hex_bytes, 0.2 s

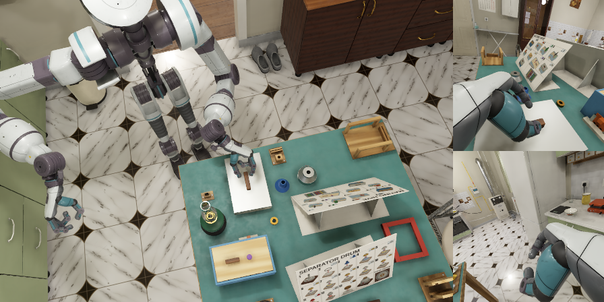R -677 1324 278, 57 70 -43, -60 0 -80, 11, tips 24 36 133, 26 81 136, 9 54 93. L -16 1540 550, 10 76 -64, -99 4 -11, 13, tips 30 -31 153, 30 -86 155, 7 -43 95. Base. Camera 1661, -6 92 39, 100 7 0

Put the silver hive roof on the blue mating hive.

800800800800800800E7B8008008008008008008008008006BB7ED759867802793E39800800800800800800800800800800800800
